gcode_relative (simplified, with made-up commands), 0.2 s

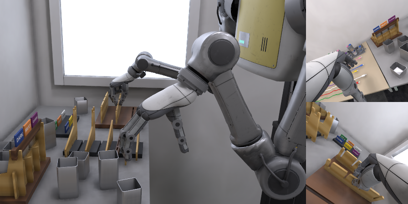R 413 -626 88, 3 -5 -100, 98 -19 4, 1, tips 17 41 134, 25 59 136, 7 59 135, -11 47 60. L 444 199 261, 0 0 -100, -100 0 0, 104, tips 9 10 133, 25 -112 135, 6 -113 135, -11 -113 131. Base. Camera 599 777 560, -23 -92 -31, -97 23 4

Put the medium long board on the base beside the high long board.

T1 G91 G1 X-1.1 Y-3.6 Z-5.0 A1.9 B-0.4 C-0.1 S0.0
